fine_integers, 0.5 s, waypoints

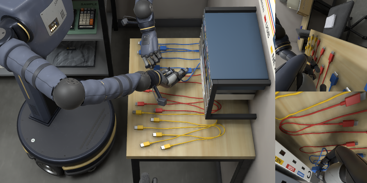R 612 86 98, 53 84 6, -10 13 -99, 0, tips 15 41 124, 16 61 125, 6 45 64, -10 42 56, -22 42 51. L 480 117 44, 50 7 -87, -14 99 0, 18, tips 17 -24 106, 17 -70 108, 6 -43 74, -10 -40 66, -21 -39 60. Camera 886 -827 1394, -26 49 -84, 90 43 -3
61231,8615,9833,-14228,5378,-3211,0,1529,4143,12412,1605,6113,12507,638,4491,6370,-1043,4188,5614,-2205,4165,5121,47991,11742,4447,-1817,26114,492,1827,1707,-2351,10631,1685,-7014,10757,639,-4341,7396,-971,-3985,6614,-2146,-3889,5962

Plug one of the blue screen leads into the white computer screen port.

62850,9338,9778,-14066,6498,-3577,0,1828,7030,10952,2045,3358,11231,630,4456,6388,-1064,4210,5613,-2163,4167,5104,47941,11649,4494,-1805,26109,493,1814,1696,-2292,10602,1704,-7019,10756,640,-4348,7366,-978,-3989,6590,-2107,-3939,5925
